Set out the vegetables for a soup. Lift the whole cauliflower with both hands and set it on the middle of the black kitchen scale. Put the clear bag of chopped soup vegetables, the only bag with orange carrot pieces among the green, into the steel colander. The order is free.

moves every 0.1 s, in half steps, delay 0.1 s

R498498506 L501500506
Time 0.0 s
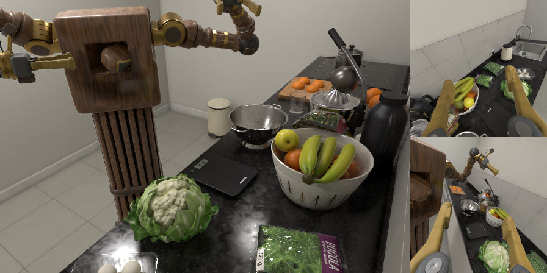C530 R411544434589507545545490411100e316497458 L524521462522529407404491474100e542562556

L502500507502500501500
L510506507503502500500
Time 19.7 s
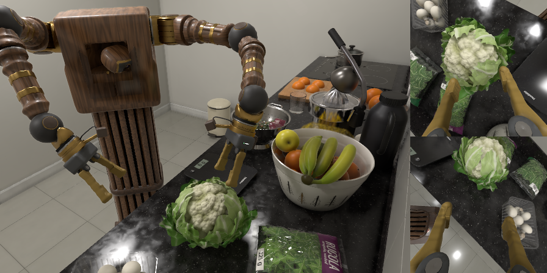C530 R441616390566574488496487401100e369520442 L512616398469592476473515595080e528541488

R585492487488504479500 L583488503507492470500
R586494489488504479500 L582488504507492470500
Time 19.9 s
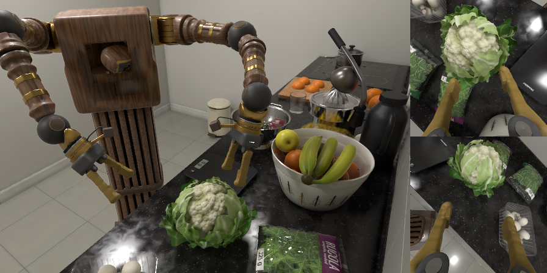C530 R448615388570570486495485401100e371524442 L518616397476595478472515595080e527540487

R577494490490504480500 L569488504508494473500
R555496494492504484500 L551490506506496479500
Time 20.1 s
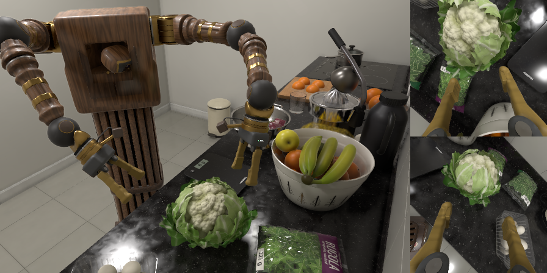C530 R455615387573566483493482402100e373528442 L525615397484596479471516594080e526539485

R535496496 L531494508505498486500
R518498503 L513496510
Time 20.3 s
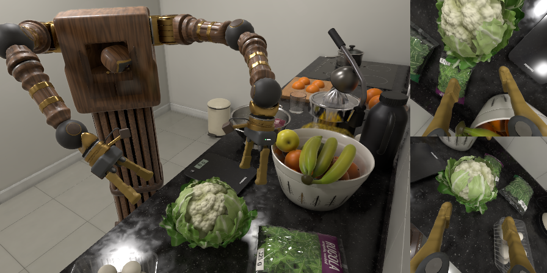C530 R459615386575563482492481402100e374531442 L529614396489597480470516594080e525538484

R505498506498502496500
L492500514502502497500
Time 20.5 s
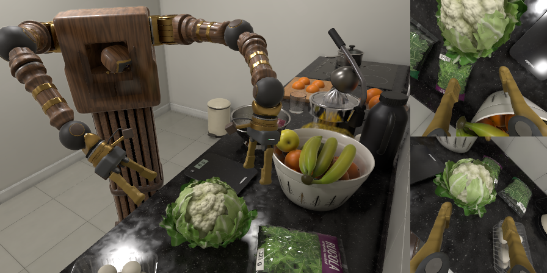C530 R461614386576562481492481402100e375532442 L531614396490598481469516594080e524538484

hold
hold
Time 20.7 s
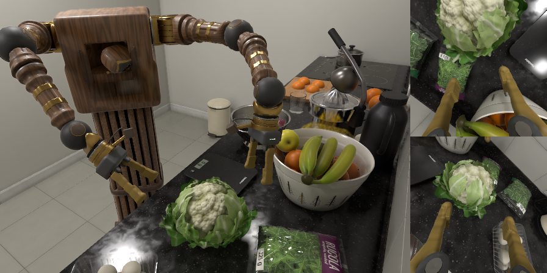C530 R461614386576562481492480402100e374532441 L531614396491598481469515594080e524538484

hold
R492506507 L486504512
R492516507e528548506 L486514512e464544465
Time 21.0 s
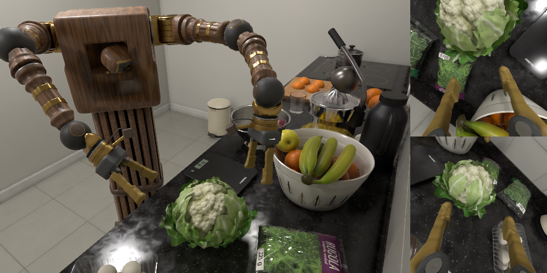C530 R461614386576562481492480402100e374532441 L531614396491598481469515594080e524538484

R491534506e528564506 L486532512e465562464
R492552507e528582506 L486550512500502500500e465574464
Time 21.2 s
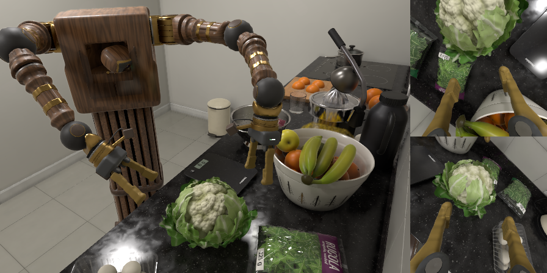C530 R461616386576562481492480402100e375534442 L531616396491598481470516594080e524541484

R492558507e525588506 L489556512e462578461
R492556507e524588505 L489554512e463578462
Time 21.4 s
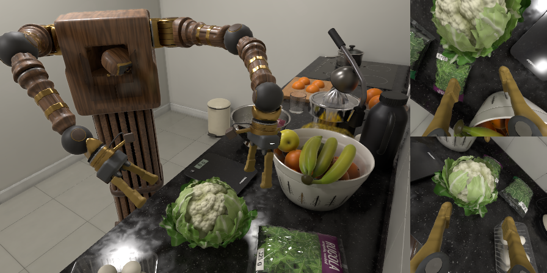C530 R461620386576562481492480402100e375539442 L531620396491598481469516594080e524545484

R492550507e521584506 L489546512e463574462
R492548507e524582505 L489546512e465576464
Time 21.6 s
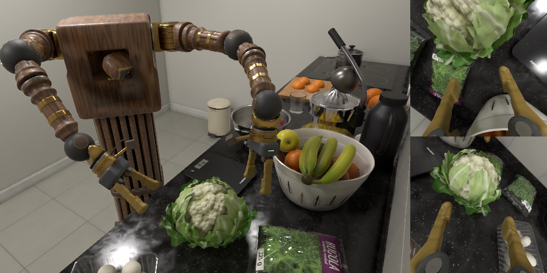C530 R461625386576562481492480402100e375543442 L531625396491598481469516594080e524549484

R492548507e524582505 L492546511e462578464
R492544507e525576506 L492542511e465574464
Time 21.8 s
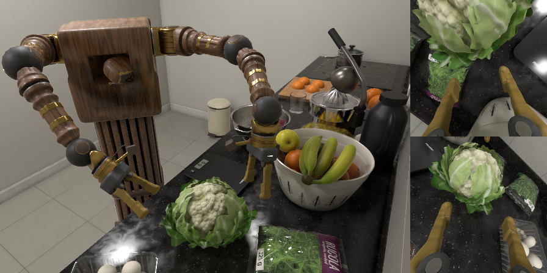C530 R461629386576562481492480402100e375547442 L531628396491598480469516594080e524553484

R492546507e522578507 L493544510e462574464
R492546507e521580506 L492542511e466576465
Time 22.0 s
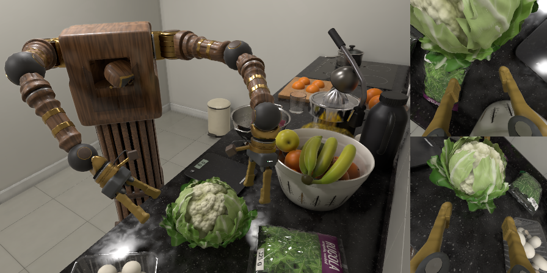C530 R461632386576562481492480402100e375551442 L531632396491598481469516594080e524557484

R492540507e518574506 L493534510e466572465
Re520556507 L493520510
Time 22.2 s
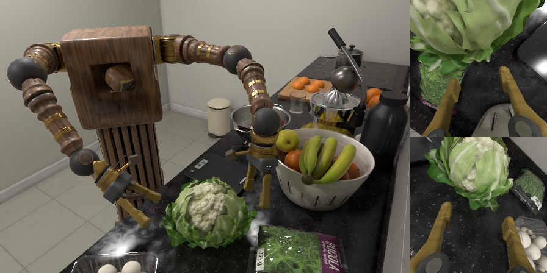C530 R461636386576562481492480402100e375555442 L531636396491598481470516594080e524561484

hold
hold
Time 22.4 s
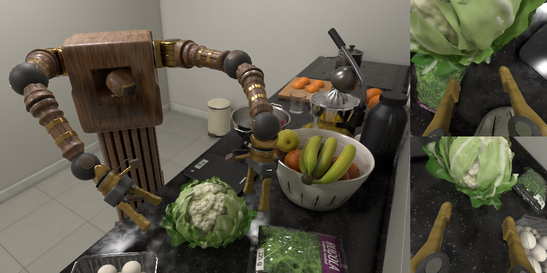C530 R461638385576562481492480402100e375556442 L531638396491598481470516594080e524563484

hold
hold
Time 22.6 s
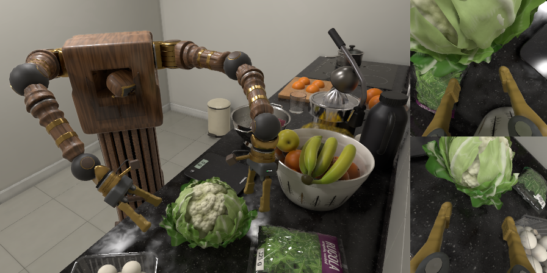C530 R461638386576562481492480402100e375556442 L531638396491598481470516594080e524563483

hold
hold
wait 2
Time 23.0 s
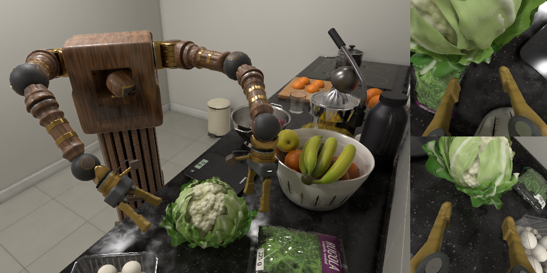C530 R461638386576562481492480402100e375556442 L531638396491598481470516594080e524563483

hold
hold
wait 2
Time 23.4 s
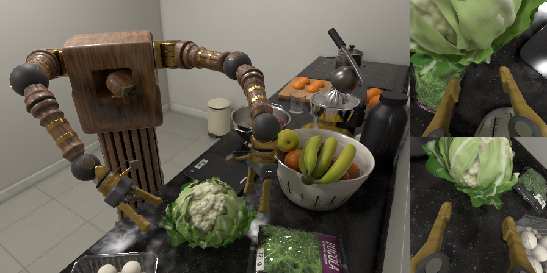C530 R461638386576562481492480402100e375556442 L531638396491598481470516594080e524563483

R494504508 L489502512499500502500
R498510506 L484508511499500504500
R505520506 L477518508497500510500
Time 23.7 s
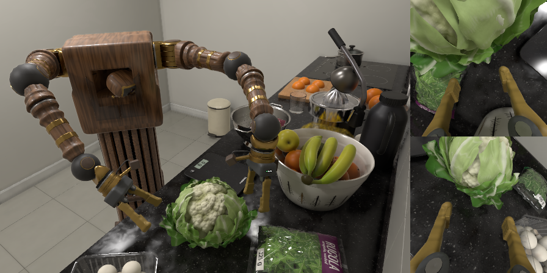C530 R461638386576562481492480402100e375556442 L531638396490598480469516594080e524563484

R514528508 L471524506496502515500
R521532508 L464530505494502521500
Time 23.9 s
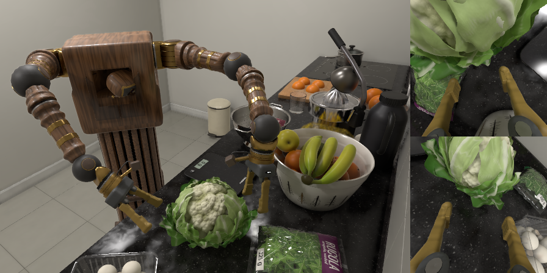C530 R462640385576562481492480402100e377559442 L530640396487597480469516594080e524565483

R528530509 L461528506494502525500
R533522510 L461520506492502527500
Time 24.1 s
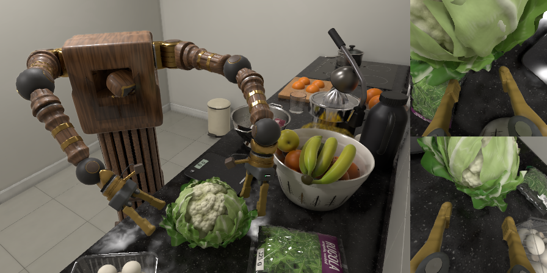C530 R465643385576562481492480402100e380562443 L527643395482596478468515594080e524568483

R532514511 L459512504492502524500
R529506512 L458506506494504521500
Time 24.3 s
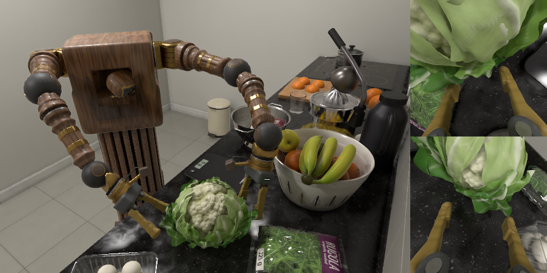C530 R468645385576562481492480402100e384565445 L526644395475594476466515593080e524570484

R524502515 L455502506495504516500
R521498518 L454500505
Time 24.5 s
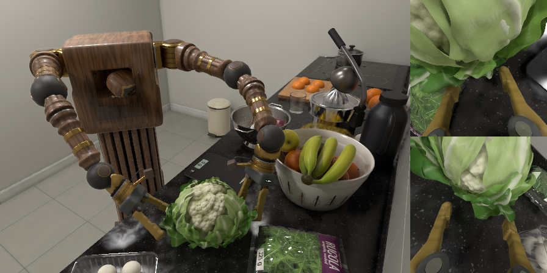C530 R470646385576562480490480402100e386567446 L525645394470592474464515592080e524572484

R515496524 L452498507498508509500
R510498530
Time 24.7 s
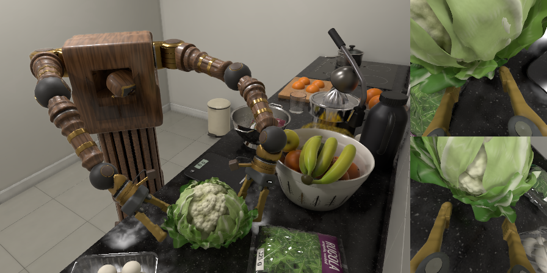C530 R472645383575562478488480403100e387568446 L525646394468591472462515591080e525572485

R505500534
hold
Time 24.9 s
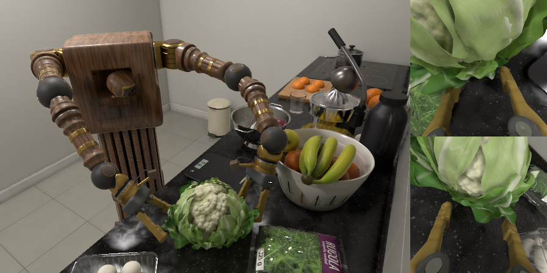C530 R472645383575562477487480403100e387568446 L525646394467590472462514591080e525573485

hold
hold
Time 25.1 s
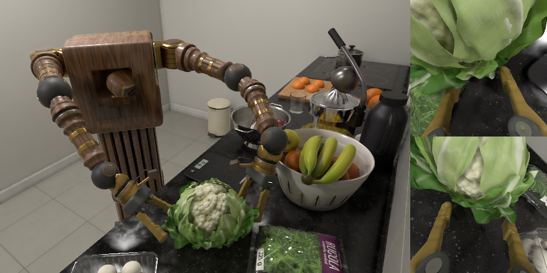C530 R472645382575561477486480403100e387568446 L525646394466590472461514591080e525573485

R501504538502490501500 L455494506501510498500
R501506538502492501500 L455494506500508497500
R502506537502496501500 L458494506500502497500
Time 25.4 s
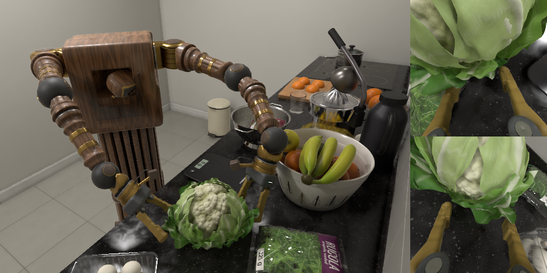C530 R472644382575562476486480403100e387567447 L525646394466590472461514591080e525573485

R501506536502500501500 L461494506500496497500
R501508536500502500500 L465494504500492497500
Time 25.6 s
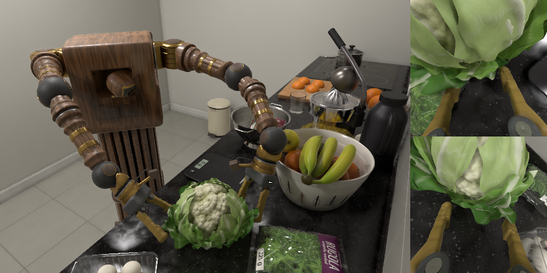C530 R472645382574562475483480403100e387567447 L524646394468590470457514589080e526572486

R499508534500502500500 L469494502500490497500
R500504530500500500500 L472494501498492499500
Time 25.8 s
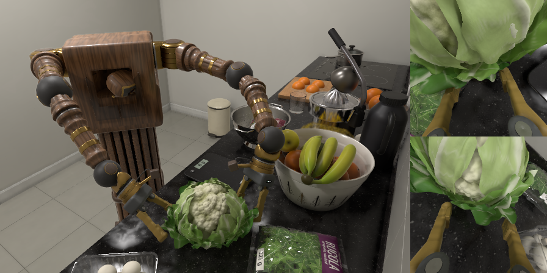C530 R472645383574562473481481404100e387566446 L524646394469590469454515588080e527571487

R499500524500498500500 L472494504500496500500
R500496520498496499500
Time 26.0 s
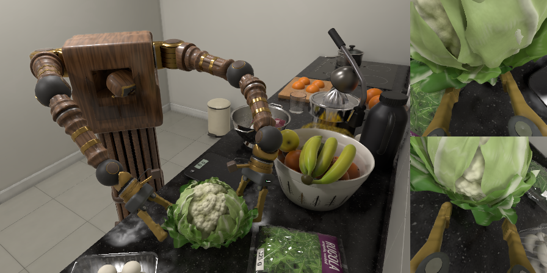C530 R473646384573563472479481404100e387566446 L524646394470590467450515586080e527571487

hold
hold
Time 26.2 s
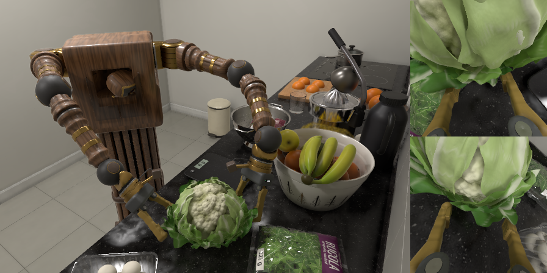C530 R473646384573563471478481404100e387566446 L523646394470590467450515585080e527571487

hold
R497492520497500500500 L478488503
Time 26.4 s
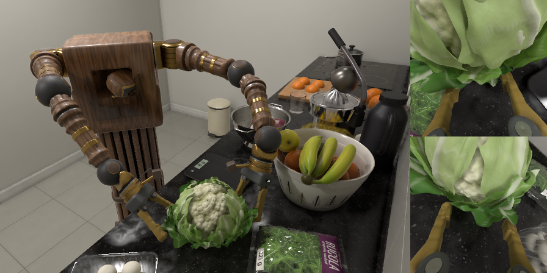C530 R473646384573563471478481404100e387566446 L523646394470590467450515585080e527571487

R500488520497504500500 L479482504
R499476522497504500500 L479470504
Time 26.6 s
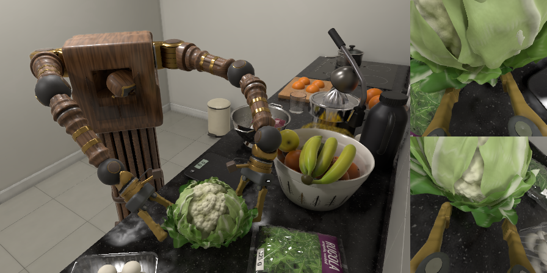C530 R473646384572563470477481405100e386565446 L523646394470590468450514585080e527571487

R500460520 L478456506
R498446523 L477442510
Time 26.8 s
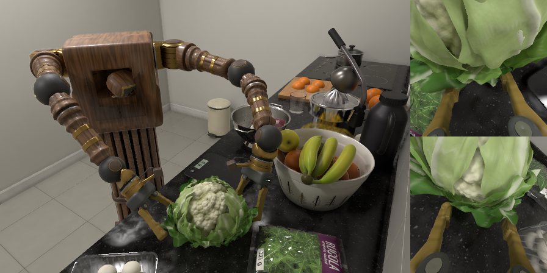C530 R473644384571563469476481405100e386563446 L524643394470590468451514586080e528569488

R498440526 L476436515
R498440529 L477434518
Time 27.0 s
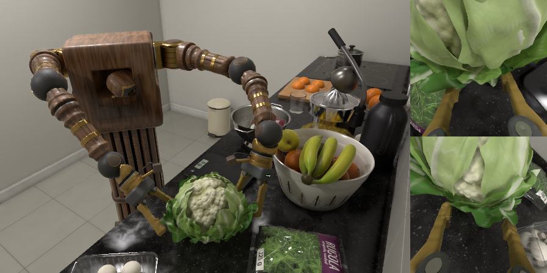C530 R472638385571563469476481405100e385559445 L523638395470590468450514586080e529567489

R499446532 L477440518
R498456529 L477450518
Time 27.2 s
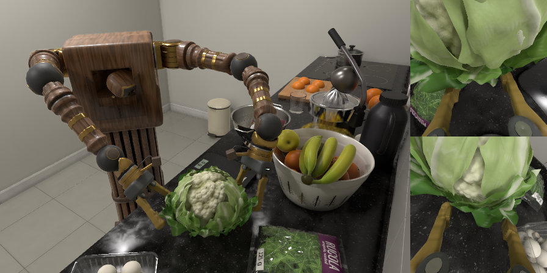C530 R472635386571563469476481405100e383554445 L523635396470590467450515586080e531564491

R500468527 L478462513
R500480523 L478474509
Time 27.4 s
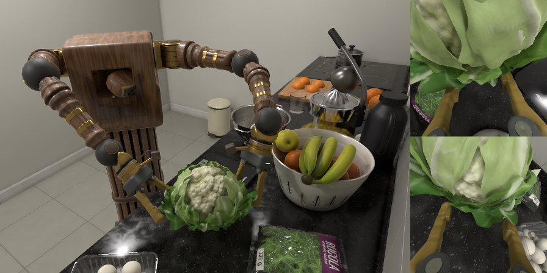C530 R472633387571563469476481405100e382552445 L523632397470590468450515586080e532563493

hold
hold
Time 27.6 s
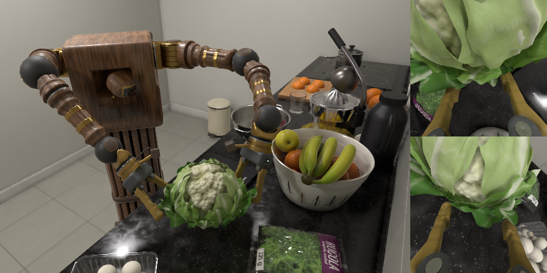C530 R472632388571563469475481405100e382551445 L523631397470590468451514586080e532562493

hold
R501496526 L482488511
R499496534 L483488522
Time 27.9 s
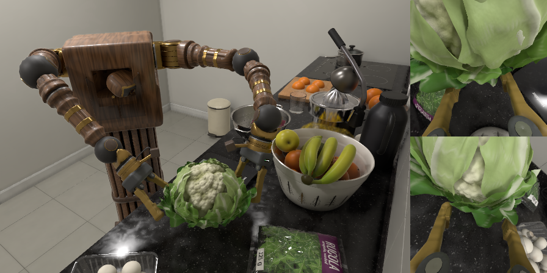C530 R472632388571563469475481405100e381551445 L523631397470590468451514586080e532562493

R498496553 L482486537500502497500
R498496573 L482486554
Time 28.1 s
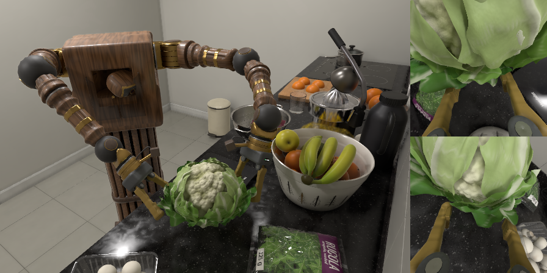C530 R472631390571563469475480405100e379551444 L522631399470590468451514586080e534562495

R498496596 L482484574
R499492612 L480484593498504499500
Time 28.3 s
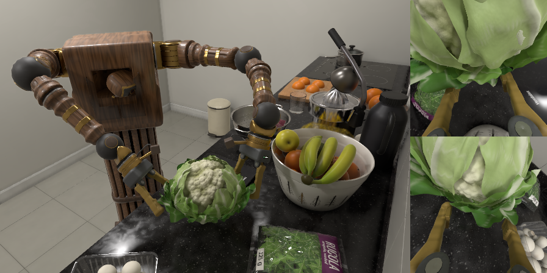C530 R471631395571563468475480405100e372554441 L522631404471590468451515586080e536560500

R502488627500500497500 L483484610
R508486636 L487486620500504500500
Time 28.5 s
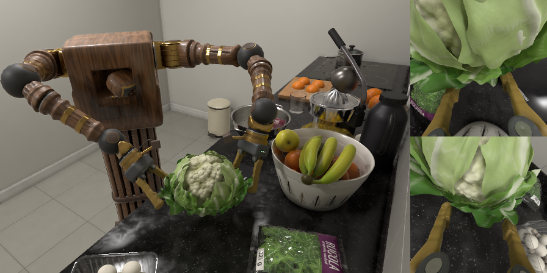C530 R471631401571563467474480406100e366558439 L521630410470590467451515586080e540560508

R515488639500500497500 L493492625500504500500
R524490638 L500494623500504500500
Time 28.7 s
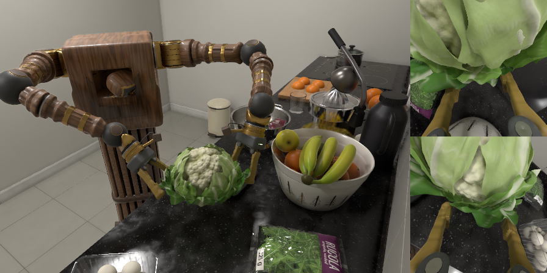C530 R471630411570563466473480406100e364561438 L521629420470590468452515586080e543560518

R533496635498498499500 L513500620500506500500
R545500629498500499500 L525504614
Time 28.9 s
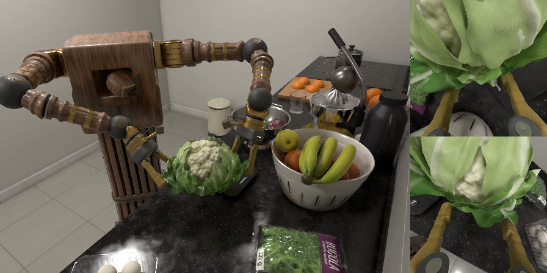C530 R472630421570562465472480406100e365564438 L523629429470590468453515587080e546561527

R557506620 L535512604501506498500
R562514607500498497500 L540518593501506498500
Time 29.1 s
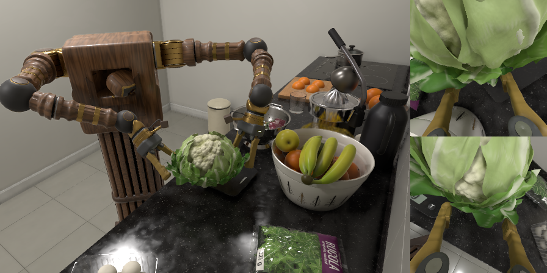C530 R475631430569562464470480407100e370567439 L526630438469590468454515587080e547563536

R564518588500498497500 L541524576
R560524570 L537528558
